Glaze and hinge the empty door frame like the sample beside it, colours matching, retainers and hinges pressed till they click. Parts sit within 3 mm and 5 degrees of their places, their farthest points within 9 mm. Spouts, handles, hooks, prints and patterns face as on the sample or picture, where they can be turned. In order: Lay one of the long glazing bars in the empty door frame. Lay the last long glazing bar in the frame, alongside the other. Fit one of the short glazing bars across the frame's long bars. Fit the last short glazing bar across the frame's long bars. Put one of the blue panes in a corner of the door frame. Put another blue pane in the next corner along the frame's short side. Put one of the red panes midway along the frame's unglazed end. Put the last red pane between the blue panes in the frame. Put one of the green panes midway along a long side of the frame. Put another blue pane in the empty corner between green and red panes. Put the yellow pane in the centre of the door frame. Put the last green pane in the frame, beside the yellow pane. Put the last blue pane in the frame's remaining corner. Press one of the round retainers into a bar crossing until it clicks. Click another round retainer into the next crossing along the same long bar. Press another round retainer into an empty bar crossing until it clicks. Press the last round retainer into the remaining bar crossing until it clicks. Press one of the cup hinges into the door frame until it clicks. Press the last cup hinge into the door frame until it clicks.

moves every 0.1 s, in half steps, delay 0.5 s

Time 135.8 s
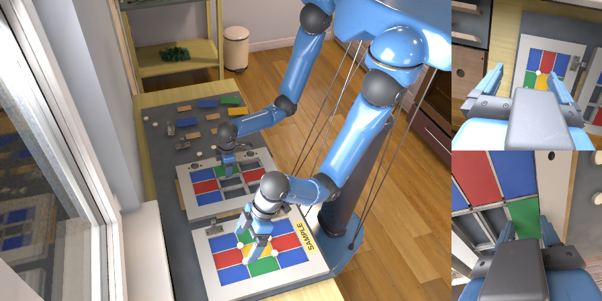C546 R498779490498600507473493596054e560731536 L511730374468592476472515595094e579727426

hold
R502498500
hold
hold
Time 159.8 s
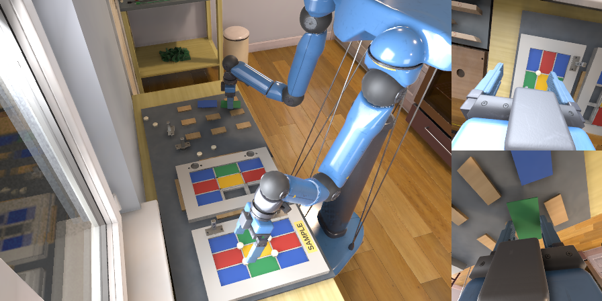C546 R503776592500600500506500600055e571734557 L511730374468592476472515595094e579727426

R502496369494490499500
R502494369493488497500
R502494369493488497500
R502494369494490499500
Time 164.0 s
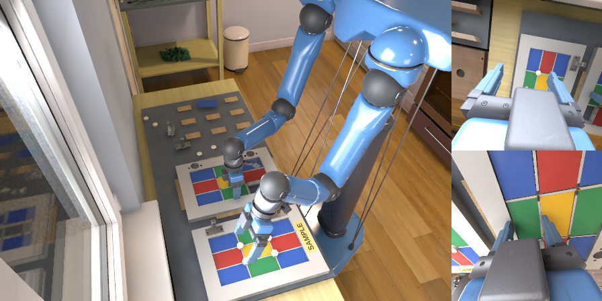C546 R505779461502600493473507596061e556727525 L511730374468592476472515595094e579727426

R477480600502504500500
R475488617
R473492622502504500500
R473494622502506500500
R473494620502506502500
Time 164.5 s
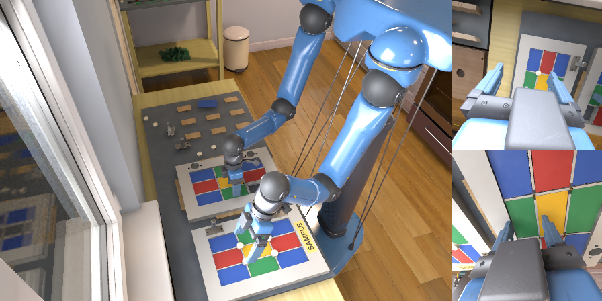C546 R505777463502600493473507596061e557728527 L511730374468592476472515595094e579727426

R473494620504504501500
R471494622504506501500
R471494622502506502500
R472494624503506504500
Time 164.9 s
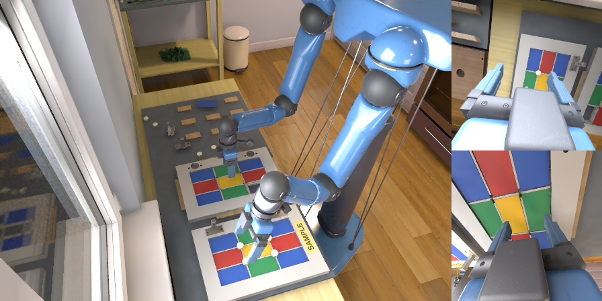C546 R500772487502600494476507597071e561732538 L511730374468592476472515595094e579727426

R472494624505506503500
R471494622505508503500
R471494622505508503500
R472494624504506501500
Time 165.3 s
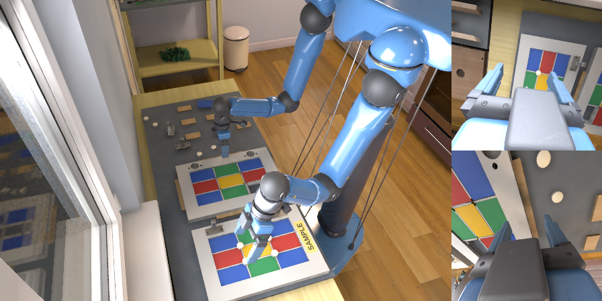C546 R494771514501600495480505598071e565733546 L511730374468592476472515595094e579727426

R471494622504506501500
R471494622504506501500
R472494624504506499500
R472492624504504497500
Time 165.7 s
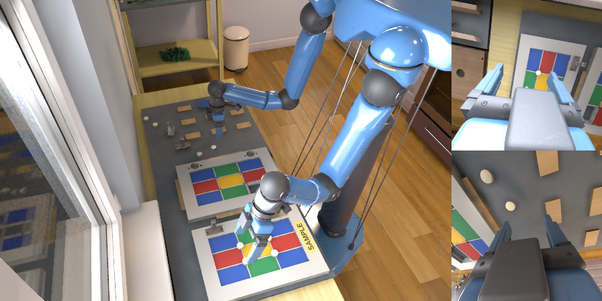C546 R488770540499600496485504599071e565733551 L511730374468592476472515595094e579727426

R471492622504504497500
R473496618502504498500
R477506600502504500500
R484514575
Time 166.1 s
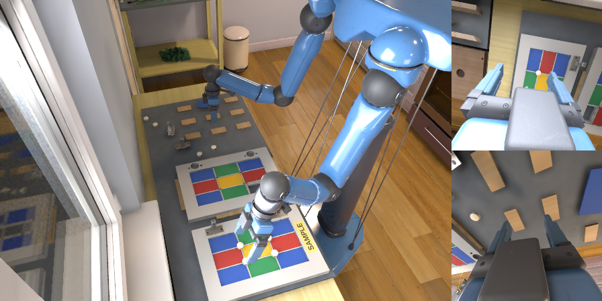C546 R483769564498600498489502599071e559732556 L511730374468592476472515595094e579727426

R490516543
R495514515
hold
hold
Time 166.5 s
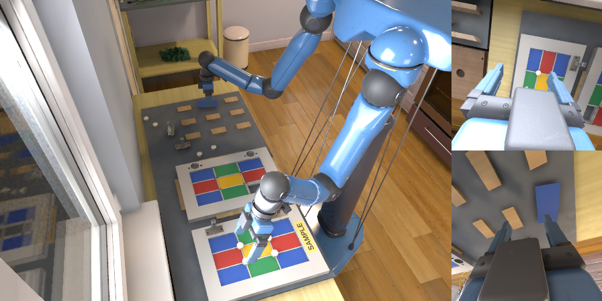C546 R476767593500600499492501600071e548728565 L511730374468592476472515595094e579727426

R500500500
hold
R500502500
R500512500
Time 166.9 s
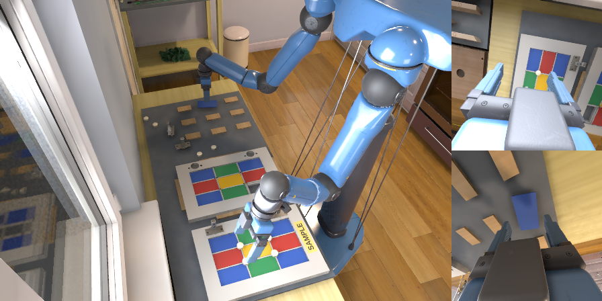C546 R473771604500600500493500600071e544726569 L511730374468592476472515595094e579727426

R500524500
R502536500500502500500
R500542500
R500534502
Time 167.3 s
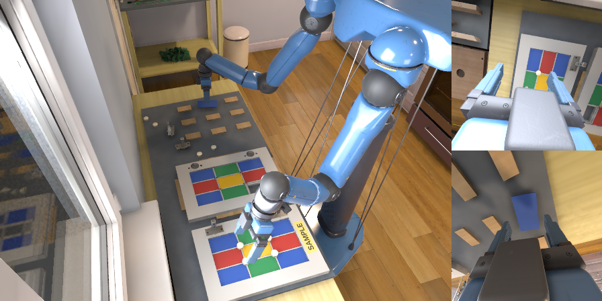C546 R473771604500600500493500600071e545726569 L511730374468592476472515595094e579727426

R500520502500500500500
R500510500
hold
hold
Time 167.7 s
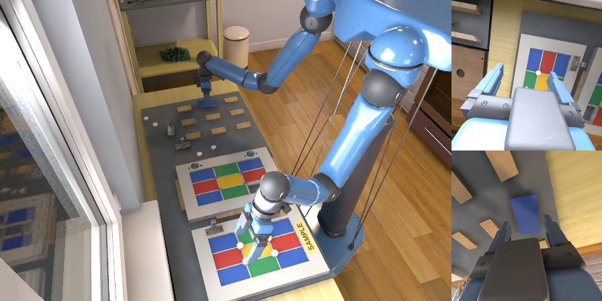C546 R473776604500600500494500600071e545726569 L511730374468592476472515595094e579727426

R500498500500500500460
R502498500500500500460
R500500500500500500460
R500500500500500500460
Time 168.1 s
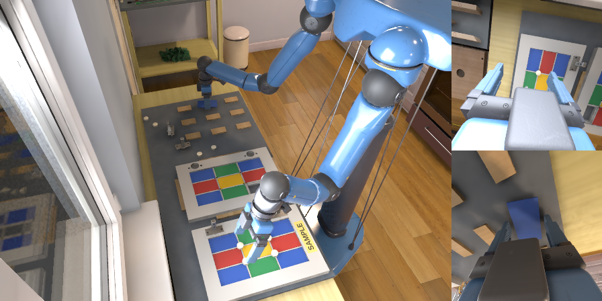C546 R473782604500600500494500600071e545726569 L511730374468592476472515595094e579727426

R500500500500500500460
R500500500500500500490
R500500500500500500490
R500500500500500500490
hold
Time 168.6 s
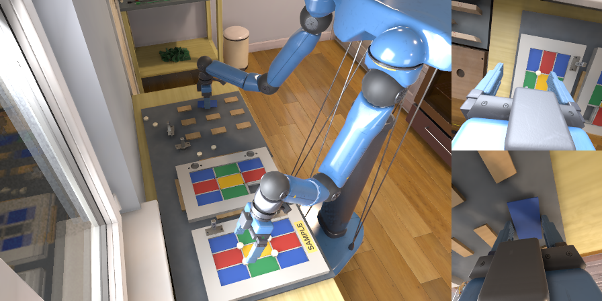C546 R473781604500600500494500600055e545726569 L511730374468592476472515595094e579727426

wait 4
R506482489
R513468471
R528472435500498500500
R543482402498496498500
R550488386496496499500
R552492382496496501500
R552496382496494499500
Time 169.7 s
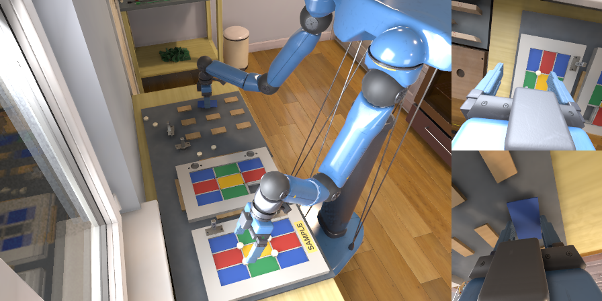C546 R474780603500600500494500600054e546727568 L511730374468592476472515595094e579727426

R549496380496494499500
R549496380494494499500
R551496380494494499500
R551496380494494499500
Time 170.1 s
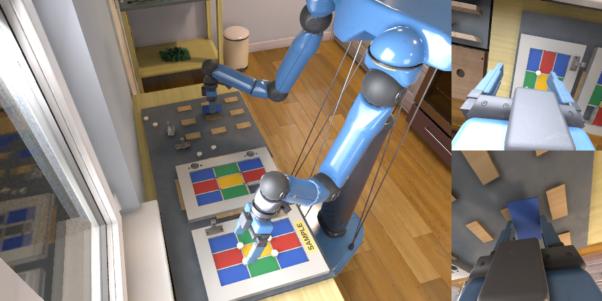C546 R482775584500600499492501600054e557731560 L511730374468592476472515595094e579727426

R551496380494494501500
R549494380494492501500
R549494380494492499500
R551496380494494499500
